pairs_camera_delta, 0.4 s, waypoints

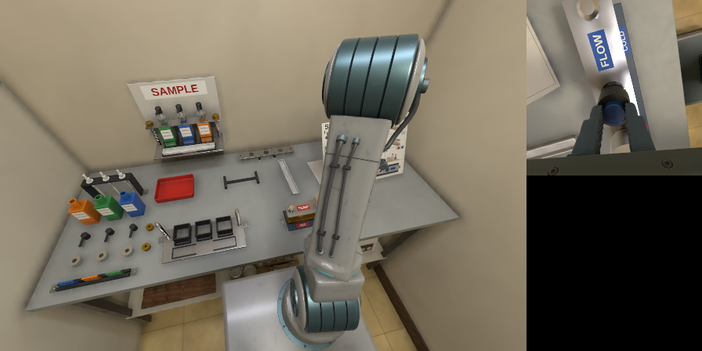R 282 58 733, 0 66 75, 3 75 -66, 23. Base. Head -12 49. Camera 736, 0 -66 -75

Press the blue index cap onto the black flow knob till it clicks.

position x=+0 y=+6 z=+6 rotation rx=+0.0 ry=+0.1 rz=+0.0 grip=-23 | base forward=+0 left=+0 turn_left=+0.0
